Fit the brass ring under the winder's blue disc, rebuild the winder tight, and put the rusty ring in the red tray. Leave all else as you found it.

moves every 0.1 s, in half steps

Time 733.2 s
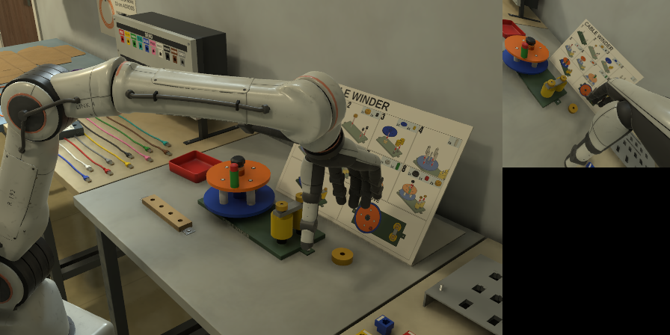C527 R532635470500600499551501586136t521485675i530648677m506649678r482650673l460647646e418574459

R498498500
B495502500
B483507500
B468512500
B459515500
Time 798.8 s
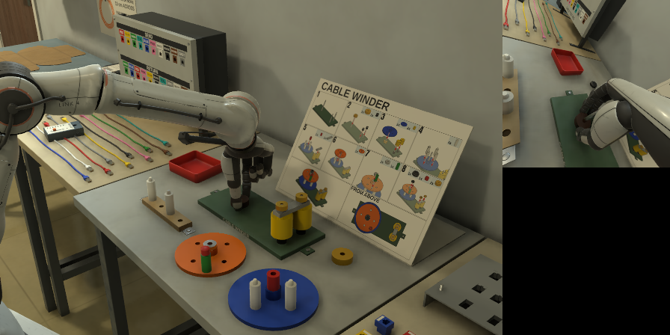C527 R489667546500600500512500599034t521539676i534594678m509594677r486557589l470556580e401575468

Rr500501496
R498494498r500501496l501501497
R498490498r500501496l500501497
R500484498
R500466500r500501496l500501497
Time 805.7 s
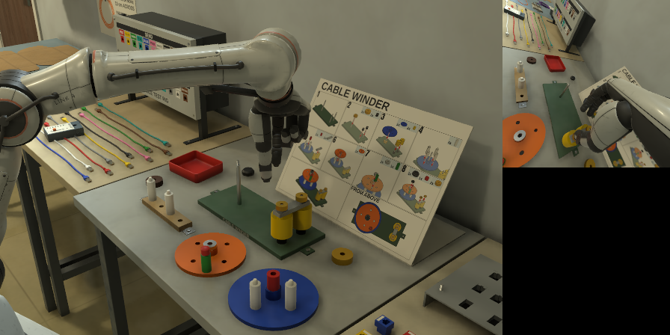C527 R506628510500600500514500599046t522533676i534601678m509600678r486557594l469556585e406576459

R592526448
R592538454
R594550462500500500500
R589556469
R583564474500500498500
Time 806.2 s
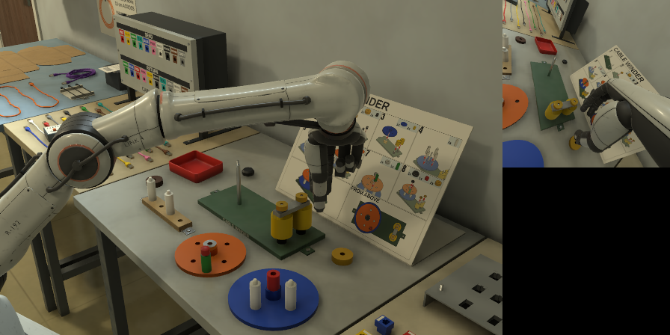C527 R534641498499600500513500599046t522533676i534601678m509600678r486557594l469556585e431593457

R574572477
R552588482
R529594492
R512576496
R504554499
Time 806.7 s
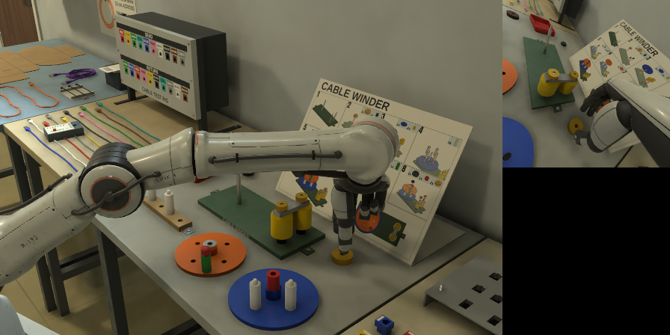C527 R544663494499600500513500599046t522533676i534601678m509600678r486557594l469556585e442606456

R498526500
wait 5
R498498500
hold
hold
hold
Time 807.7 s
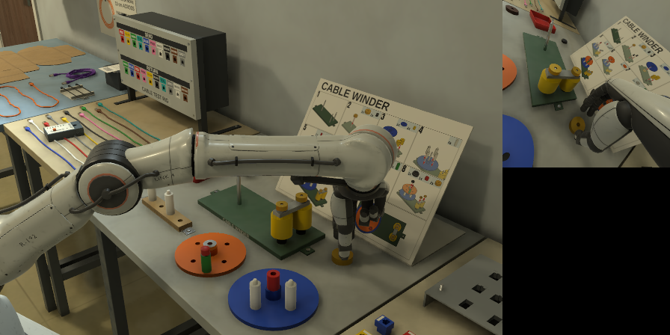C527 R544665495500600500513500599046t522533676i534601678m509600678r486557594l469556585e442605456

R496500499
R495502497
R495502495
R495502495
R495502495
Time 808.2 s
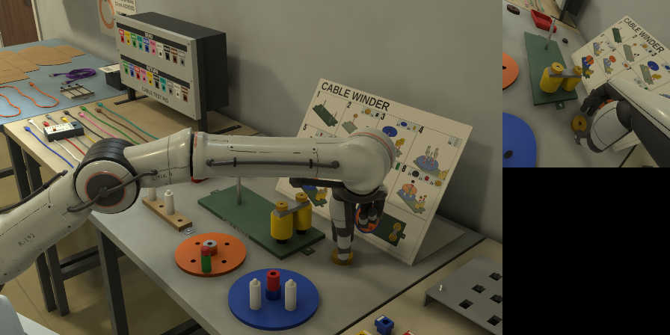C527 R544666494500600500513500599046t522533676i534601678m509600678r486557594l469556585e441604455

R495504495
R495506497
R498508498
R498508498
R498510498
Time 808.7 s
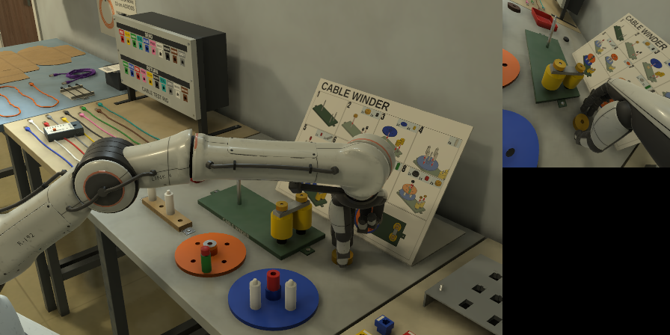C527 R543668493500600500513500599046t522533676i534601678m509600678r486557594l469556585e441604455

R498508500
R498508500
R498508500
R498508500
R498498500
hold
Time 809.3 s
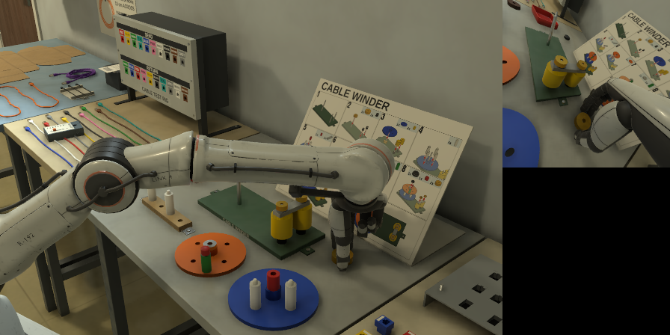C527 R543671493500600500513500599047t522532676i534600678m509600678r486557594l469556585e441604455

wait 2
Rt499501500
hold
Rt499500500i500499500
R496498499500498500500t500504500i500495500m500496500
hold
Rt500504500i500494500m500496500
Rt500504500i500494500m500501500
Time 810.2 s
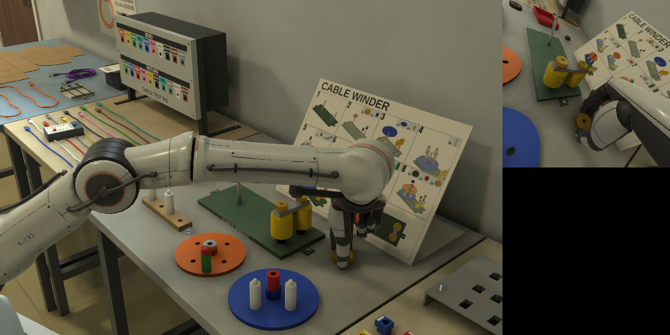C527 R543670493500600500512500599038t521536676i534595678m509596678r486557594l469556585e441604455

Rt500504500i500494500
Rt501500500i500499500m500499500
Rt501509498i499495498m499494499r500500498l501500498
Rt502519495i498491497m499490497r500500496l501501496
Rt502525493i498488496m499489496r500500496
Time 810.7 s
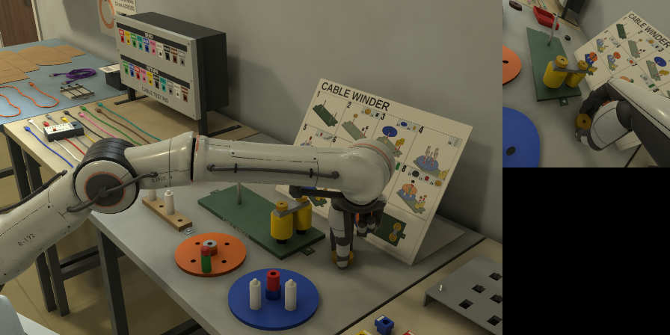C527 R543671493500600500512500599034t522539676i534592678m509594677r486557591l470556582e441604455

Rr500500496l501501496
R498496500i498488497m500489497r500500496l501501497
Rr500500496l501501497
R498492500r500501496l500501497
R498488500r500501496l500500497
